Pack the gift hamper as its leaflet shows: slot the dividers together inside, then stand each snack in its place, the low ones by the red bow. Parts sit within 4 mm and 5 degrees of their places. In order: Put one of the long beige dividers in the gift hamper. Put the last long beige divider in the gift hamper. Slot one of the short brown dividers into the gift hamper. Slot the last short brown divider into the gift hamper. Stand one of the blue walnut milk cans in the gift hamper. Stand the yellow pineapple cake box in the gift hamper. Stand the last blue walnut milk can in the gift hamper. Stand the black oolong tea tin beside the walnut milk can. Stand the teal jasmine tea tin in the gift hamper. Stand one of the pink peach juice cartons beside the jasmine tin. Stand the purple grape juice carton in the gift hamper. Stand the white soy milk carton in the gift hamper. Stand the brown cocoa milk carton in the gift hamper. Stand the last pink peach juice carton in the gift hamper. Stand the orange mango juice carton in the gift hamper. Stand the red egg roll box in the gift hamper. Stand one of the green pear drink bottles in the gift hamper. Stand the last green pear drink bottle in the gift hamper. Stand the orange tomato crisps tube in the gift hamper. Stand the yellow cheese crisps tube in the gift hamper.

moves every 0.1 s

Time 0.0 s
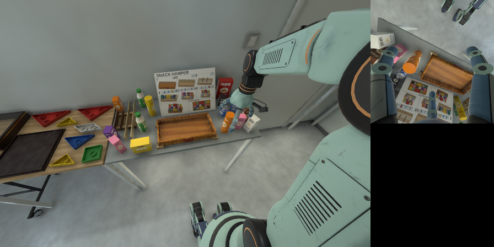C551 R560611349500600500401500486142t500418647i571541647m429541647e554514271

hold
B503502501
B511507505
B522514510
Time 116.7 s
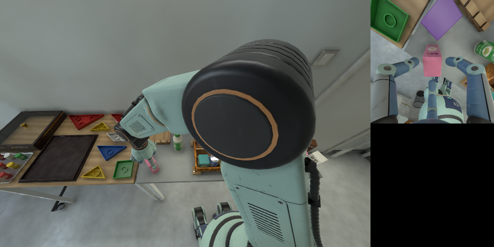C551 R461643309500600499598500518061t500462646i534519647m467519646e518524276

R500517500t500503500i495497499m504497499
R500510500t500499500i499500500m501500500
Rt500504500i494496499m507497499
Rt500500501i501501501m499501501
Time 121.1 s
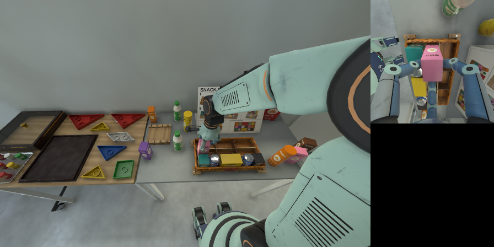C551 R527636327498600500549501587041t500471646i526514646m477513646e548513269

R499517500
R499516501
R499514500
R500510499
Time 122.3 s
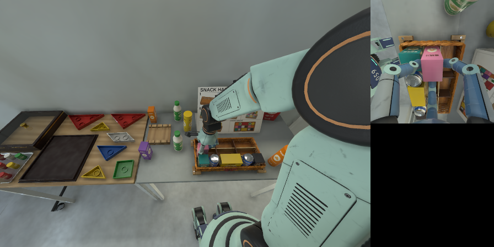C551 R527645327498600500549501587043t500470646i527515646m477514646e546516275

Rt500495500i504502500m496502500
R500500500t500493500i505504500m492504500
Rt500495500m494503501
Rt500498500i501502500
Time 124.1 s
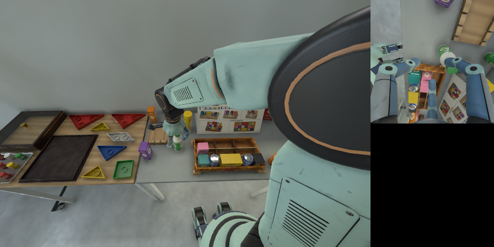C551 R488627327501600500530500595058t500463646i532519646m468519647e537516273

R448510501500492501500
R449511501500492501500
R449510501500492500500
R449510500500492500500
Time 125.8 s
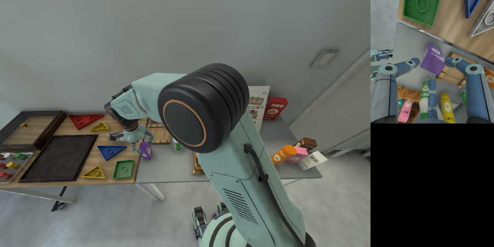C551 R448640328501600500509500600058t500463646i532519646m468519647e509534285

R500519500
R500516500500501501500
R500509500
R501504500500500500500
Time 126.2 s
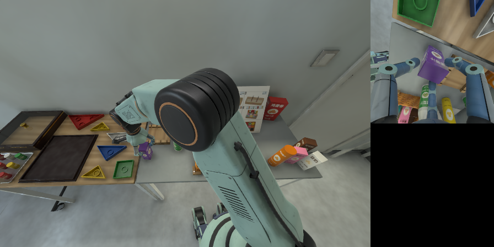C551 R448647328501600500510500599058t500463646i532519646m468519647e507537286

hold
hold
Rt500505500i496498500m504497500
hold
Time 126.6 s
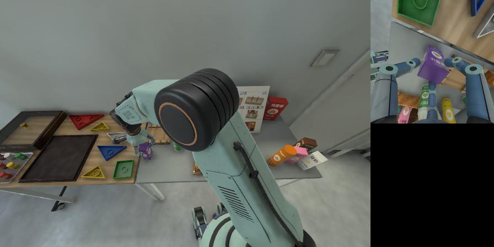C551 R448647328501600500510500600053t500465646i530518646m470517647e507537287

Rt500505500i496498500m504497500
Rt500505500i496498500m504498500
Rt500505500i496498500m504498500
Rt500499500i501500500m504498500
Rt500501500i499499500m501499500
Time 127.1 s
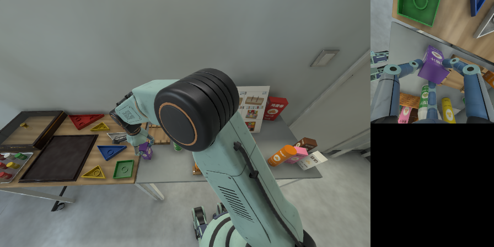C551 R448647328501600500510500600046t500469647i528516647m474515647e507537287

R500500500t500506498i492495497m507496497
Rt500512496i485492494m513492494
Rt500514495i482490493m517491493
R500498500
R503487499500499500500i484492494
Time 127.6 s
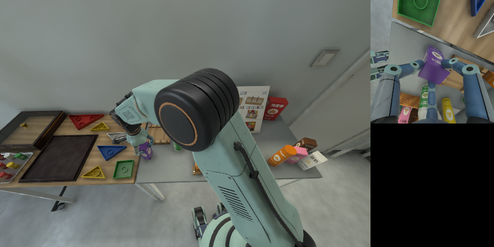C551 R449646327501600500510500600041t500472646i526514646m475513646e507537286

R508475497500496500500
R523472491500488500500
R538473486500481500500
R545474486500477500500
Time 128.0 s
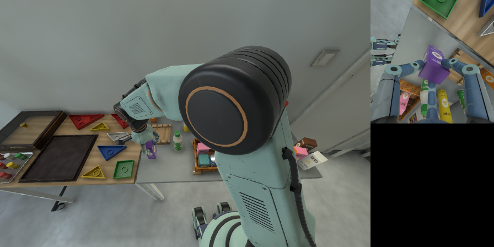C551 R461635323500600501488499599041t500472646i526514646m475513646e517527281

R546476488500476500500
R546477490500476500500
R547476491500476500500
R547475493500476499500
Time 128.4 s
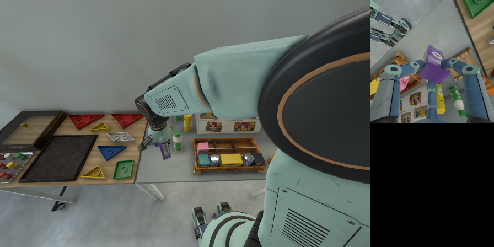C551 R481625319499600501453498588041t500473646i526514646m475513646e534516271

R548475496500476499500i483493494m517493493
R548475498500476499500
R548475500500475499500
R549476503500475499500
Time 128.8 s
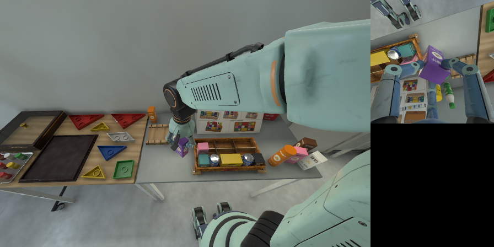C551 R502614318498600501424498565041t500473646i526515646m475514646e548511259

R548478505501476500500
R549485507501475499500
R551492510501474499500
R552497513501474499500
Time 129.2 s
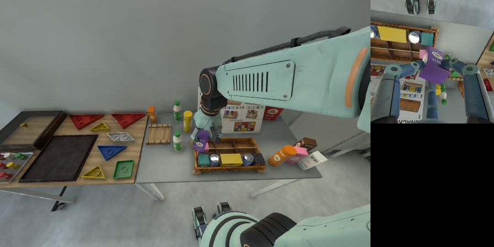C551 R523609322496600502405496532041t500473646i526515646m475514646e555509249

R550501515501475499500
R547508516501476499500i482493493m517493493
R540518515501480499500
R525532510501487499500
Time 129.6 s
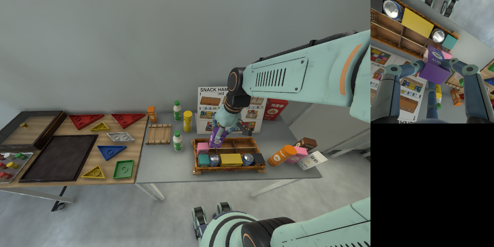C551 R542615328495600502400495500040t500473646i526515646m475514646e553509252

R510542504
R502537501
R500525500
R500512500
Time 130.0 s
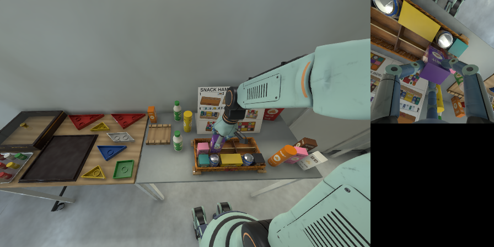C551 R543629329496600502400496498040t500473646i526515646m475514646e552511261

R500504500500500500500
hold
Ri482494493m518494493
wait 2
R496501499
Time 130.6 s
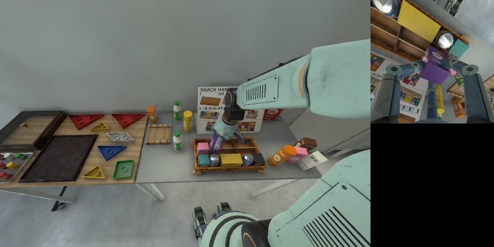C551 R543629329496600502400496497040t500474646i526515646m476514646e552511262

R492502498500499499500
R493503498
R496504498
R499507499t500509497i481494493
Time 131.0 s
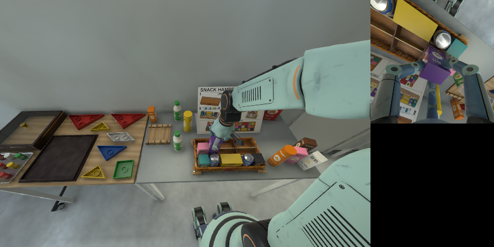C551 R540631328497600502400497497040t500474646i526515646m476514646e552511263

R500510500
R500511500
R500513500
R500515500
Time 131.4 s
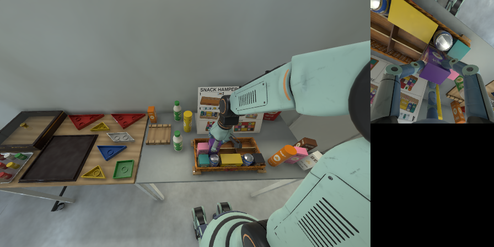C551 R540636328497600502400497497040t500474646i526516646m475514646e551512267

R500518499
R500517500
R500514500
R500509500t500508497m518495493
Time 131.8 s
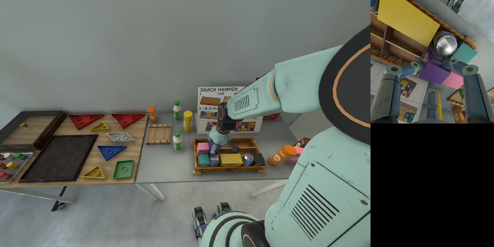C551 R540644328497600502400497497040t500474646i526516646m475514646e550514272

R500505500
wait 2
Rt500506498i486495495m514496495
R500500500t500502500i495498499m505499499
Rt500499500i501501500m499500500
Rt500497500i503502500m498501500
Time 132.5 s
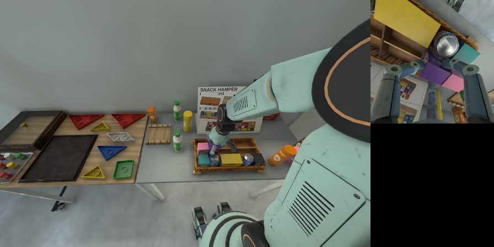C551 R540645328497600502400497497044t500472646i527516646m474515647e550515274

Rt500495500i504503500m496502500
Rt500492500i506503500m495504500
Ri503501500m495503500
Rm497502500
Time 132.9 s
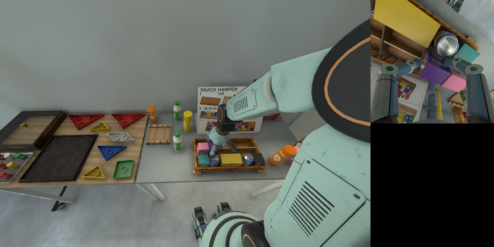C551 R540645328497600502400497497056t500464646i532519646m469518647e550515274

hold
hold
R501488500
R504476499
R520475497500501500500
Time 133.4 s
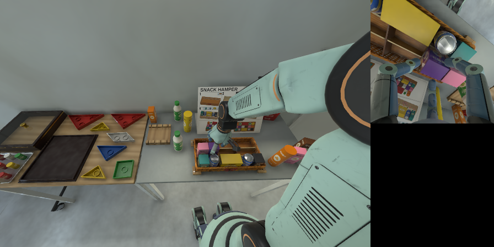C551 R541640328497600502400497497057t500464646i532519646m468519647e551513269

R538480496499502500500
R549486496499503499500
R552490496
R552493494500502499500
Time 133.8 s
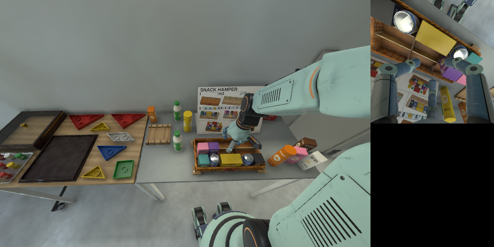C551 R560633326497600502400497500057t500464646i532519646m468519647e554511263

R553493494500503499500
R552493495499503499500
R552493495499503498500
R553493495500503498500
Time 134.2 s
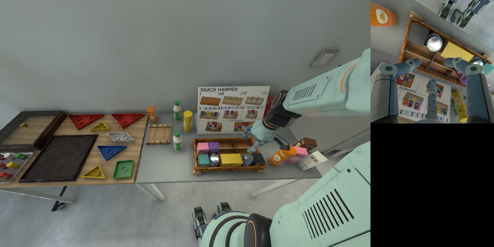C551 R583630324497600502400497504057t500464646i532519646m468519647e557511263

R554493494
R554493494499502499500
R554493495499503498500
R552496495500503498500
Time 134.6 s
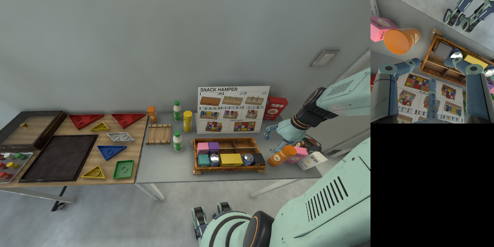C551 R607626322498600502400498508057t500464646i532519646m468519647e563513267

R552498495500503499500
R553500494499503499500
R554503494
R553506495500502499500
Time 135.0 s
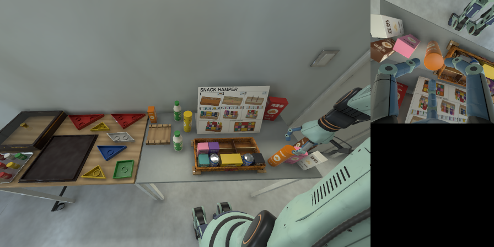C551 R629626320498600501401498511057t500464646i532519646m468519647e574517273

R553510495500503499500
R551513495500503498500
R550514495500502498500
R548515495500502499500
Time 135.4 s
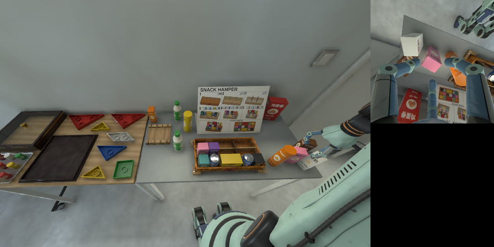C551 R652631318499600502401499515057t500464646i532519646m468519647e590524278

R544515495500502499500
R531516497500502499500
R516516499
R506510500
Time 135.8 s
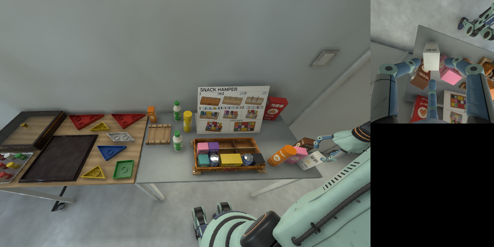C551 R666637317499600502402499517057t500464646i532519646m468519647e601531281

R502504499
hold
hold
hold
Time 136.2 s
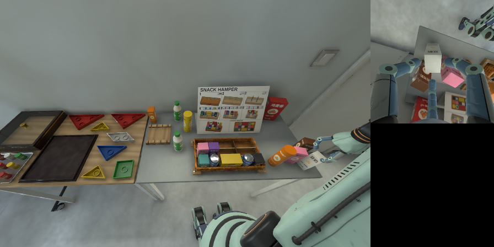C551 R667638316500600502402499517057t500464646i532519646m468519647e601532281

R499509501
R499517500
R500520500
R500516500
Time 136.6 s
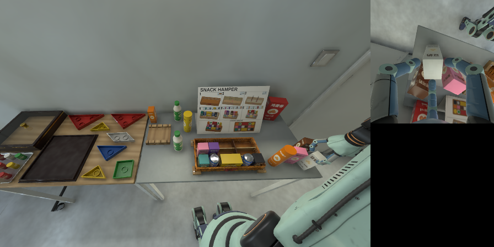C551 R667645316500600502402499518057t500464646i532519646m468519647e603534282

R500510500
hold
hold
hold
Rt500504500i496498500m504497500
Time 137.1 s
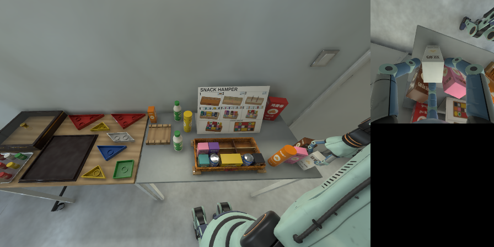C551 R667647316500600502402500518057t500464646i532519646m468519647e604535283

hold
Ri496498500m504497500
Rt500504500i496497500m504498500
Ri496497500m504498500
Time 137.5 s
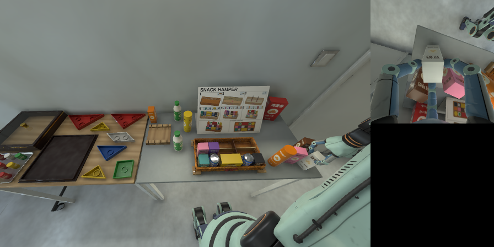C551 R667647316500600502402500518047t500469646i528516647m472516647e604535283

Rt500504501i501500500m505498500
Rt500499501i499499500m501500500
Rt500504498i492495497m507496497
Rt500509496i485491494m513493494
Rt500513495i482490493m517490493
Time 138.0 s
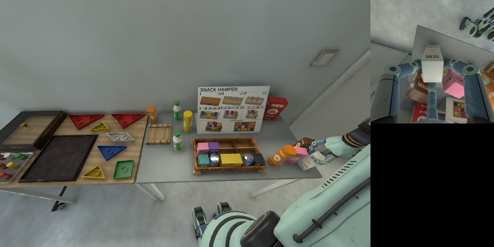C551 R667647316500600502402499518043t500470646i526515646m475514646e604535283

R500493500i484491494
R499479500m515492494
R498464500500501499500i486489494m512494495
R497451500499502500500
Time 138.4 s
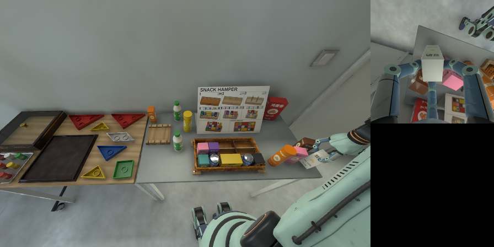C551 R666639316500600502402500518040t500471646i525516646m478512645e601531281

R496445501499502500500
R495445501500503500500
R486451502500507501500
R470461504500514501500i487488494
